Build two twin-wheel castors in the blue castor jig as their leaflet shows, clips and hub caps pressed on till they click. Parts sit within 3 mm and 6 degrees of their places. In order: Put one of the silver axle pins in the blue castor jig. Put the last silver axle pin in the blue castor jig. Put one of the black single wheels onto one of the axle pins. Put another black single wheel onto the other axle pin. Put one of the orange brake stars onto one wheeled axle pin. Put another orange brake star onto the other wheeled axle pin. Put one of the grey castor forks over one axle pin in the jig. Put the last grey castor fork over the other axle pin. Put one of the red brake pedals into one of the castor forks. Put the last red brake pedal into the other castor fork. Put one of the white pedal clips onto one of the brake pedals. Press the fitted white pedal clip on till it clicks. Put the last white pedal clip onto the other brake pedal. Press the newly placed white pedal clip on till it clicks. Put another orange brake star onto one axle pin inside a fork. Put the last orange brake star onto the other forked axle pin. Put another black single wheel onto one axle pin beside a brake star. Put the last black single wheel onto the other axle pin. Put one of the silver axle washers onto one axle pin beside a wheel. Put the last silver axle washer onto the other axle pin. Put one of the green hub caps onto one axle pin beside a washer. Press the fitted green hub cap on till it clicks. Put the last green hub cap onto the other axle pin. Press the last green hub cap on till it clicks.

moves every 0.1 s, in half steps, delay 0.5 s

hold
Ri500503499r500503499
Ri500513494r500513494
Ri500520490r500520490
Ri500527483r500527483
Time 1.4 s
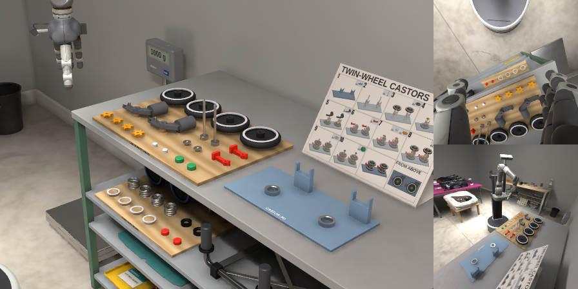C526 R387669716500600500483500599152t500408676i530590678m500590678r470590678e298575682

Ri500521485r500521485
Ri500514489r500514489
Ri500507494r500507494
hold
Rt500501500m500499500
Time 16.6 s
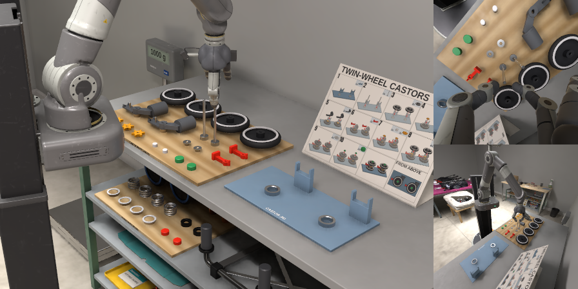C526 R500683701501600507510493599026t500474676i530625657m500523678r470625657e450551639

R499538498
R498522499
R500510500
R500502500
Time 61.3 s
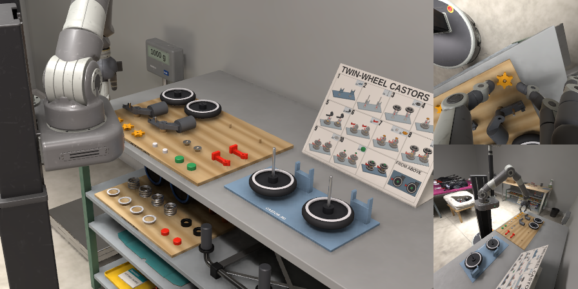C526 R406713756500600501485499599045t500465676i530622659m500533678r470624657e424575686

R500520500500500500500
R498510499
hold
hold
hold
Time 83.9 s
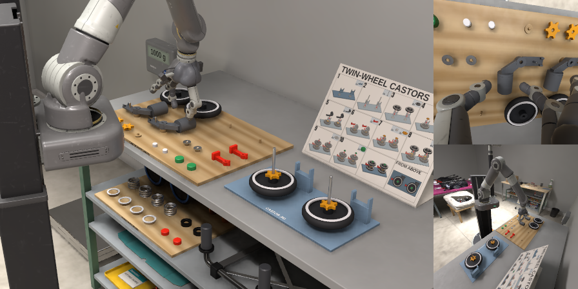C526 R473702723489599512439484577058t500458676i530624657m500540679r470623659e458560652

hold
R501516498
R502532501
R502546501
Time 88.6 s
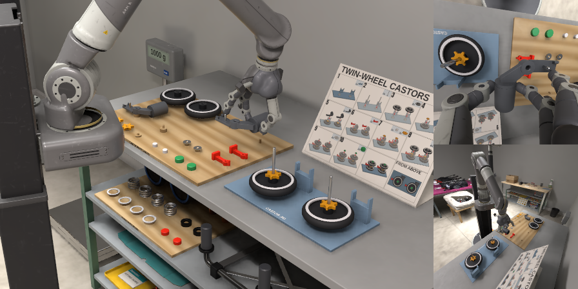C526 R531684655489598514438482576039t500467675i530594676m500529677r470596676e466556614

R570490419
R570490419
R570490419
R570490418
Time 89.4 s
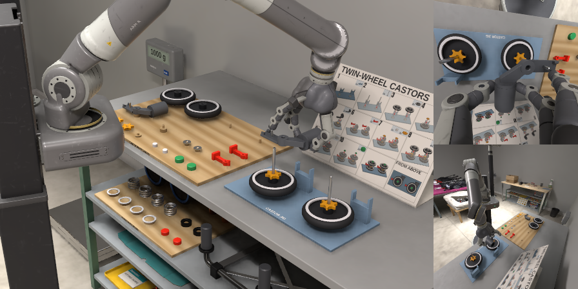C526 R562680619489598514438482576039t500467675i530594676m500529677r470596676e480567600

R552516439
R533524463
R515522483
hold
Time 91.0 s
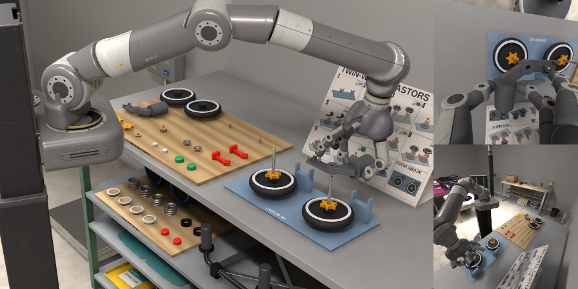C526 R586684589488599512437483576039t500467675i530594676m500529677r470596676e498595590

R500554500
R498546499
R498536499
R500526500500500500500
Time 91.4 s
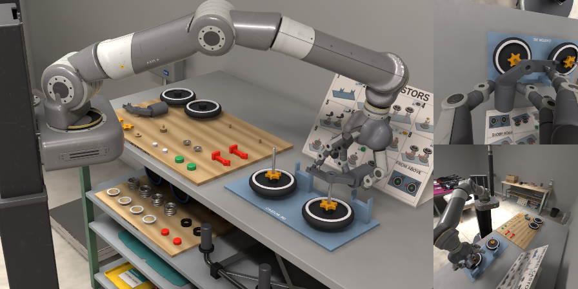C526 R587689589488599511437483576039t500467675i530594676m500529677r470596676e500598591

R500520500
hold
hold
hold
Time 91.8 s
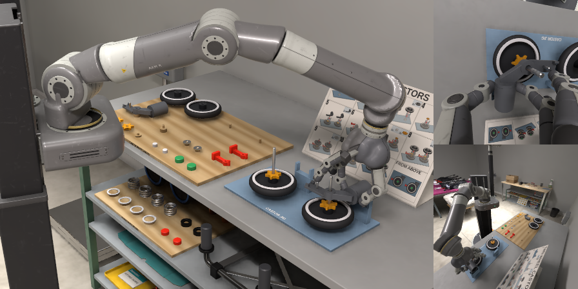C526 R586701589487599511437483576039t500467675i530594676m500529677r470596676e502603590

R500500500
Rt500510497m500485496
Rt500504499m500495499
R500498500t500499500m500501500
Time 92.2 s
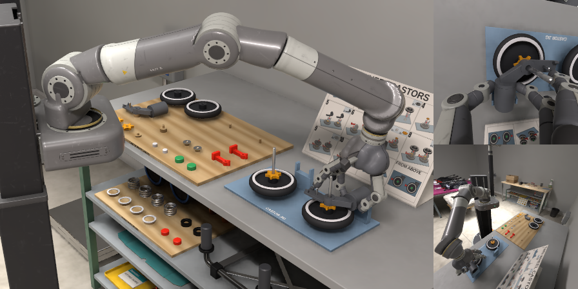C526 R586706589487599511437483576039t500467675i530594676m500529677r470596676e502605590

R500496500t500498500m500502500
R500494500t500497500m500503500
R500478500t500496500m500503500
R500460500t500493500i500515492m500507500r500514493
R499436502t500495500i500520489r500520488
R495422505i500522486r500519488
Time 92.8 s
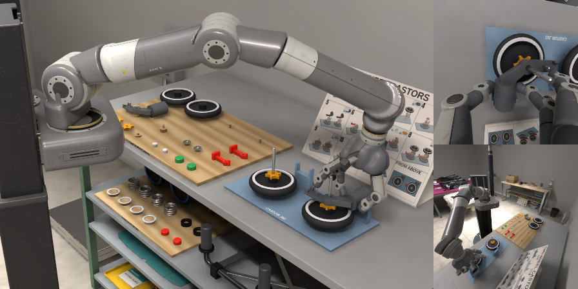C526 R586706589487599511437483576042t500465675i530594676m500531678r470596676e502605590

R482426522i500515489r500515489
R464446542i500511492r500510493
R445470564i500507495m500501500r500507494
R433488579
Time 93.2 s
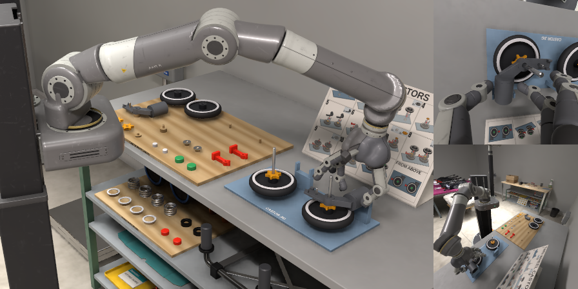C526 R587701588487599511437483576050t500462675i530597675m500535678r470599674e502603590

R427500584i500501499r500501499
R429504586502500501500r500503497e460440533
R429508584i500502498r500503497
R429508584r500505496
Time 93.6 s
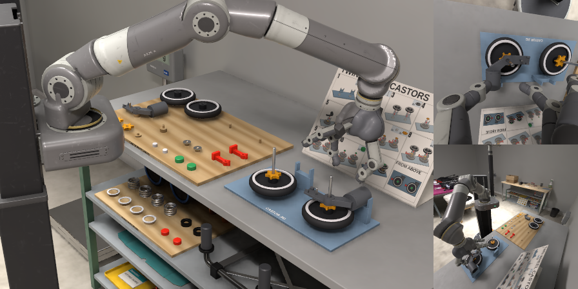C526 R583686593488599511437483576057t500459675i530621660m500539678r470621660e496590592

R427508584i500503497
R427508584r500505496
R429510584r500504497
R429510584r500502498
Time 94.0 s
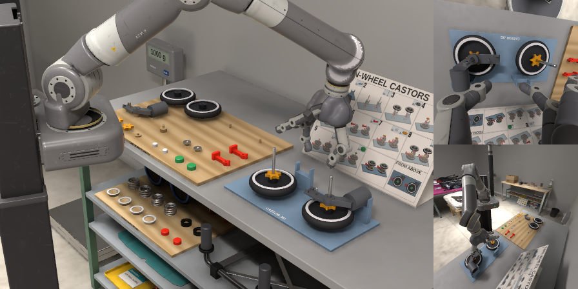C526 R566685614488599512437484576057t500459675i530622659m500539678r470621660e487575598

R429508584
R429508584
R429508584502500501500
R429508584
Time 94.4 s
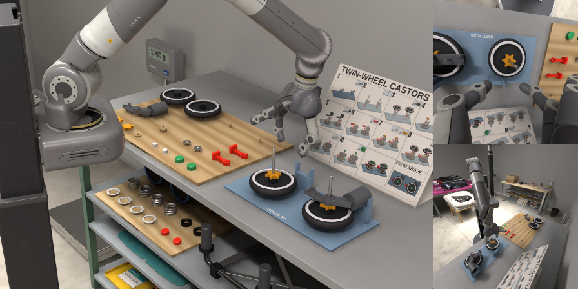C526 R552687630488599512437483576057t500459675i530622659m500539678r470623658e479565605

R427508584
R427508584
R427510584
R429510584
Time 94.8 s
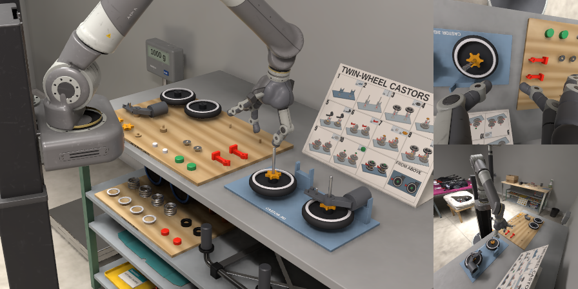C526 R536689649488599512437483576057t500459675i530622659m500539678r470623658e473560612

R429508584
R429508584
R429508584
R427510584
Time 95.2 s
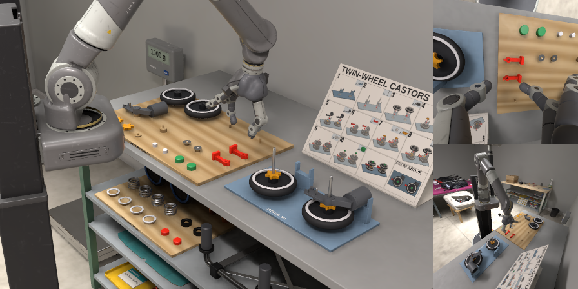C526 R518692670488599512438483576057t500459675i530622659m500539678r470623659e468557619

R427510584502500499500
R429508584
R429508584e481508553
R429510584
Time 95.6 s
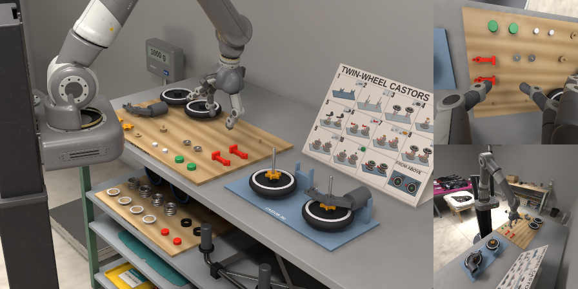C526 R505693687488599512438483576057t500459675i530622659m500539678r470623659e464556628

R429508584
R430508582
R430508582
R427510584
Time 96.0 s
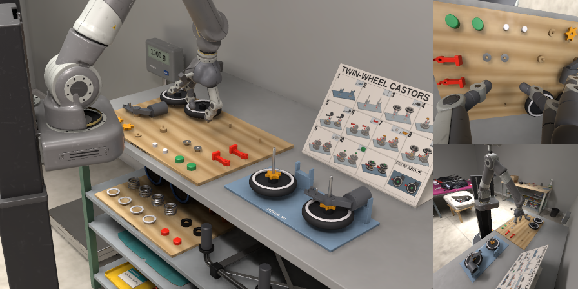C526 R487696708489599513438483576057t500459675i530622659m500539678r470623659e461556638

R427510584
R429510584
R432510581
R436512574
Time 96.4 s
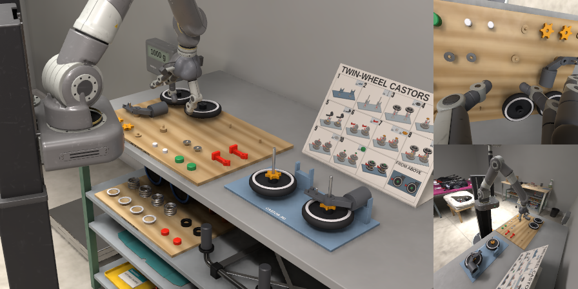C526 R472698726489599513438483576057t500459675i530622659m500539678r470623659e457559650

R452516553
R470516533
R488510515
hold
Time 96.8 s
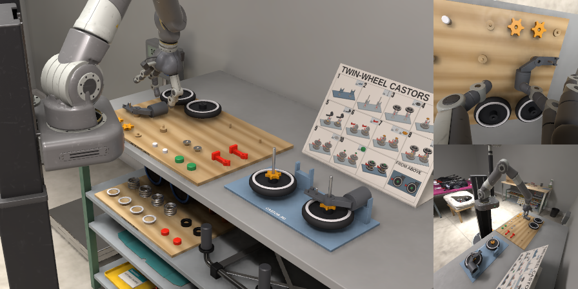C526 R456700745489599512438483576057t500459675i530622659m500539678r470623659e452564663

hold
hold
hold
R502516501
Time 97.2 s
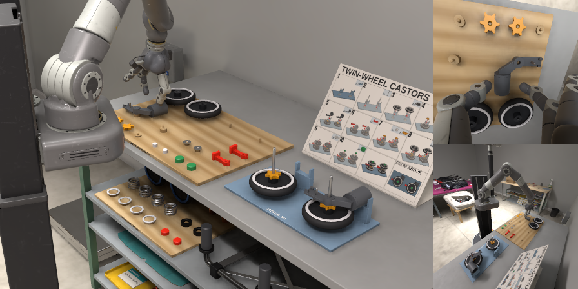C526 R447704756489599513438483576057t500459675i530622659m500539678r470623659e448570673

R502532499
R502546499
R500552500
R500542500
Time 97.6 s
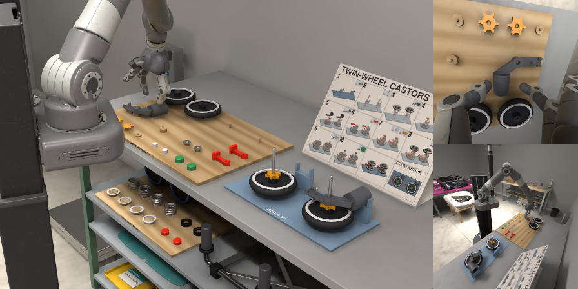C526 R447704756489598513438483576057t500459675i530622659m500539678r470623659e448570673

R500526500
R501510498
hold
hold
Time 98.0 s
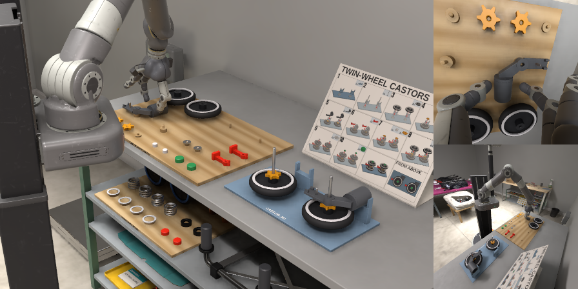C526 R447710756488598513438483576057t500459675i530622659m500539678r470623659e450573676

hold
Rt500504500i500503497m500496500r500502498
Rm500495500
Rt500504500
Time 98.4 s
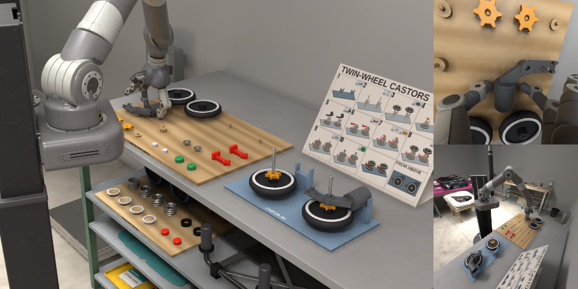C526 R447717756489598513438483576057t500459675i530622659m500539678r470623659e451577679

Rt500504500i500503497m500495500
Rt500504500m500495500
Rt500504500
Rt500504500m500496500
Rt500499500m500495500
Rt500504499i500503497m500493498r500502498
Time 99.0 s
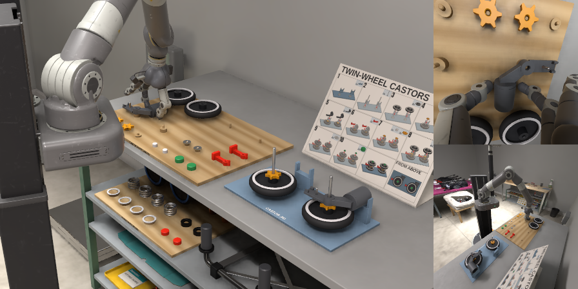C526 R447716756489598513438483576050t500462675i530622660m500535678r470622659e451577678

Rt500509498i500499501m500486496r500498502
R500498500t500514496i500495504m500481493r500494505
R500486500i500493506m500482494r500492506
R502468499t500515496i500492506m500481494r500492506
R506446491i500493505r500494504
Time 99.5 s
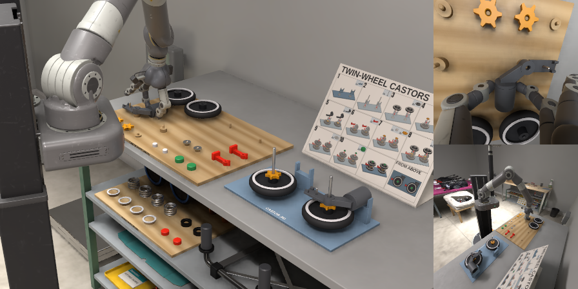C526 R447716756489598513438483576042t500465676i530621660m500531678r470622659e451577678

R515430481r500498501e488454461
R533432461i500499501e495450449
R551442441e511454437
R564458426500500500500
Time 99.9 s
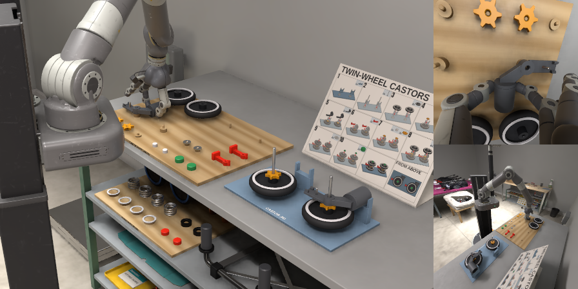C526 R447715756489598513437483576039t500466675i530616664m500528677r470615665e450576678

R567472421
R566482418
R568486419
R570486419
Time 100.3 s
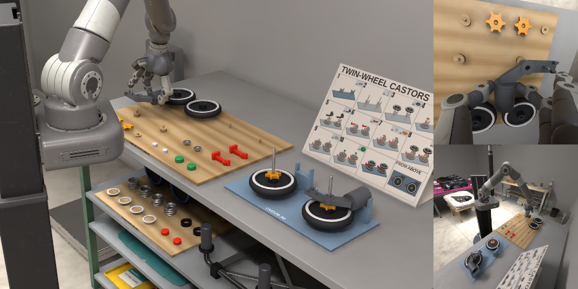C526 R451702752489598514437483576039t500466675i530607671m500529677r470604673e449567670

R570488419
R570488419
R570488419
R568488419
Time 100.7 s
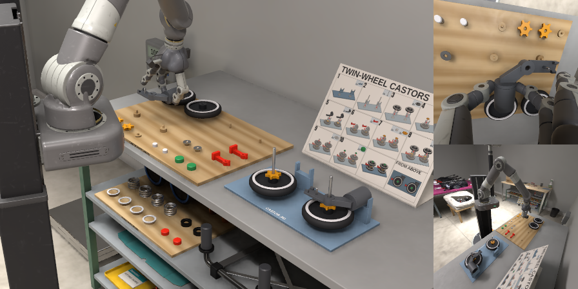C526 R465695735489598514437482576039t500466675i530608670m500529677r470603673e453559655

R568490417
R570488419
R570488419
R570488419
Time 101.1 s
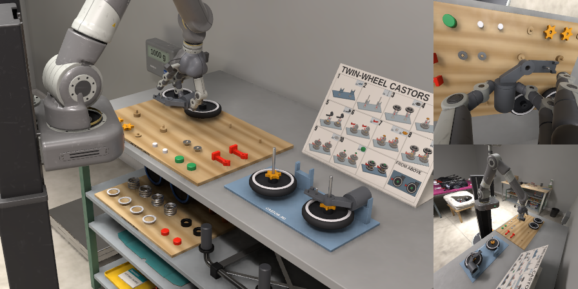C526 R478693719489598514437482576039t500466675i530608670m500529677r470603673e456556643

R570488419
R570488419
R568488419
R568488419
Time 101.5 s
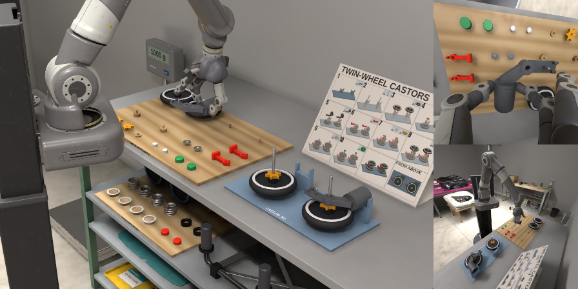C526 R493690701489598514437482576039t500466675i530608670m500529677r470603673e459554632

R568488419
R568490419e516510478
R570490419
R570488419
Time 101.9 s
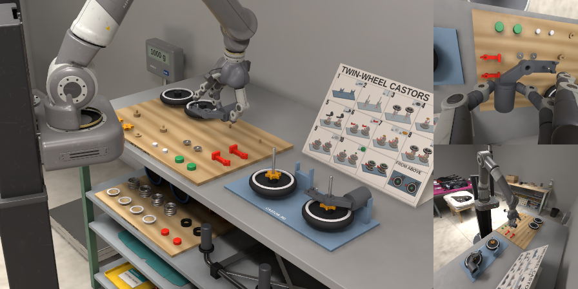C526 R509687683489598514437482576039t500466675i530608670m500529677r470603673e461553623

R568488419
R568490417
R568488419
R564490424
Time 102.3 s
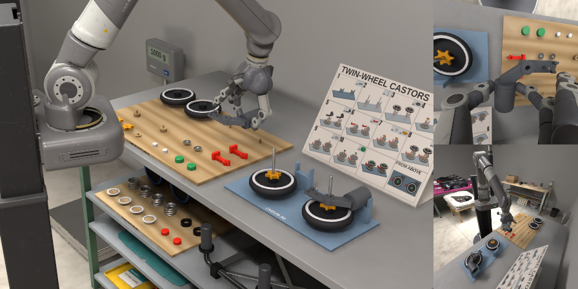C526 R525685662489598514437482576039t500466675i530608670m500529677r470603673e465555617

R560494431
R546504446
R528510466
R512508487
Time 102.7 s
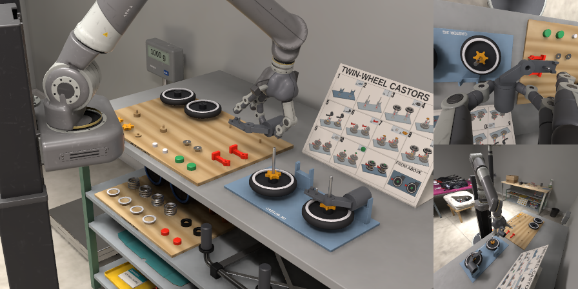C526 R540682644489598514437482576039t500466675i530608670m500529677r470603673e470558610

R505502497498500499500
hold
hold
R498510499498500501500
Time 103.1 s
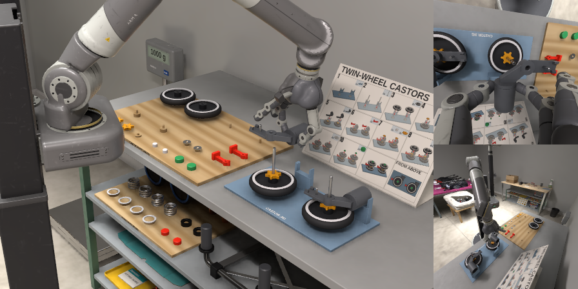C526 R553681629489598514437482576039t500466675i530608670m500529677r470603673e477564604

R498520499495500503500
R499524502
R499524502
R498534499
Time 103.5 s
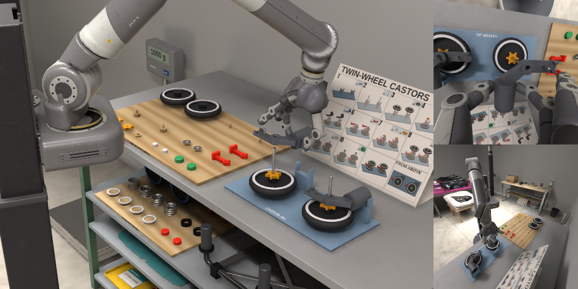C526 R555682627489598513437483576039t500466675i530608670m500529677r470603673e478565604

R499548498
R500556500
R502554501
R500546500
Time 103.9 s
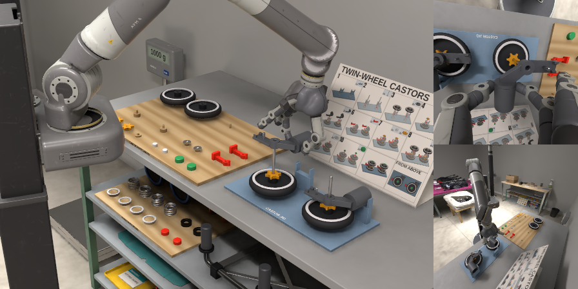C526 R555685627487599511438483576039t500466675i530608670m500529677r470603673e480567605

R500536500
R500526500
R500518500
R500510500
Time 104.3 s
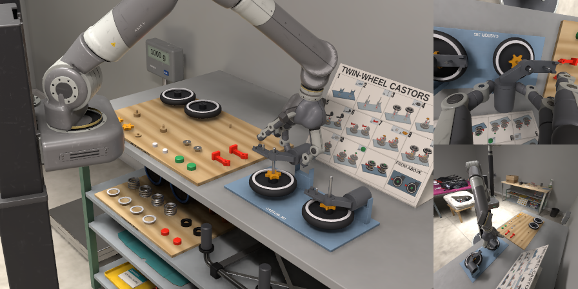C526 R555694627487599511438483576039t500466675i530608670m500529677r470603673e484571604

hold
hold
R500498500t500511497m500486496r500504498
R500496500t500504499m500495499r500501499
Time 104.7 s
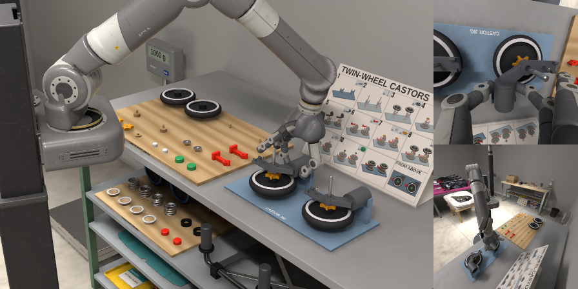C526 R555704627487599511438483576039t500466675i530608670m500529677r470603673e488575604

Rt500499500m500501500r500499500
R498494499t500498500m500502500r500499501
R500480500t500496500m500502500
R500462500500502500500t500496500m500503500
R498446499498514501500t500494500i500508494m500507500r500510493
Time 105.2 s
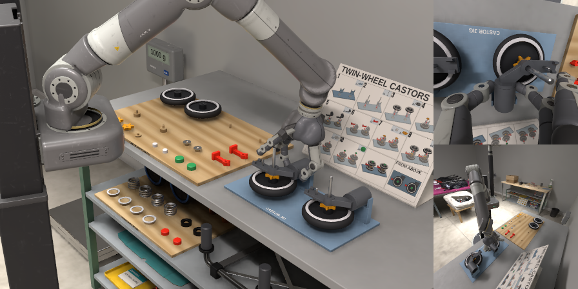C526 R555706627487599511438484576039t500466675i530608670m500529677r470604673e488575604

R497436503498526501500t500496500r500511493
R489436516498534499500i500509493r500510493
R480442528496536499500i500510492r500509493
R469458544496536501500i500508493r500506495
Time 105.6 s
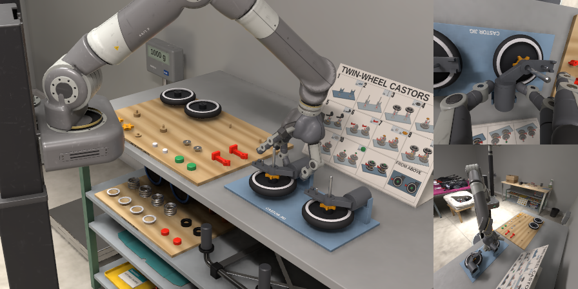C526 R555703627487599511438484576044t500464675i530608670m500532678r470604673e487574604

R462476556496536501500
R458490561498536501500i500502498r500505496
R458498561498536499500i500505496r500505496
R458508561496536499500r500505496
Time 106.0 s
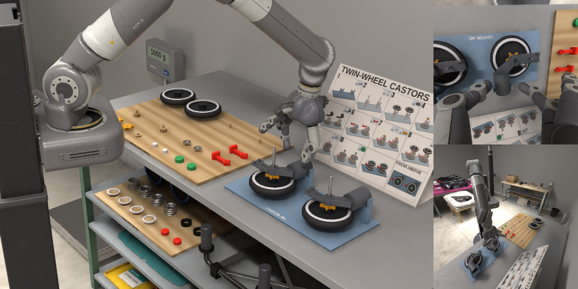C526 R554690629490599512452485586055t500459675i530616665m500538678r470614666e480567606

R458512563496536499500i500503497r500505495
R458516561498536499500r500504496
R459516559498536499500r500504496
R459518559498536501500r500503497
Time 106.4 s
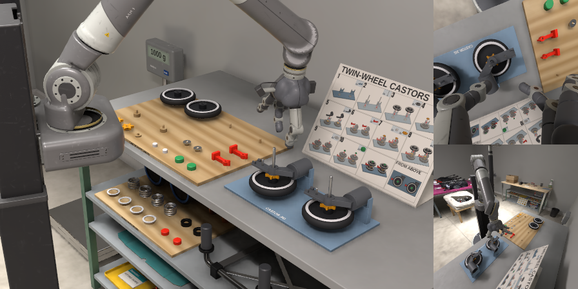C526 R547684638493599511474487596056t500459675i530621661m500538678r470616664e472560613

R458520561498536499500
R459522559496536499500
R460522557496536499500r500503497
R461524560498536499500r500503497
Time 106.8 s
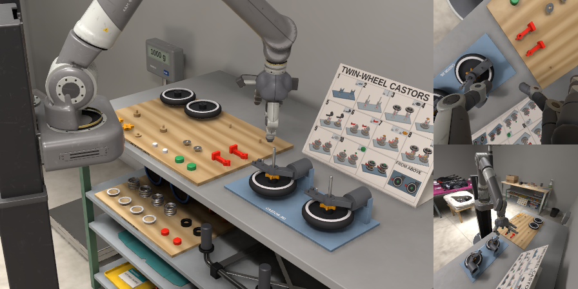C526 R537687654497599510506490599056t500459675i530625657m500538678r470620661e466556621

R461528558498536499500r500503497e486506552
R462532556498536499500r500507494
R463538552496536499500
R470546544496534499500r500508493
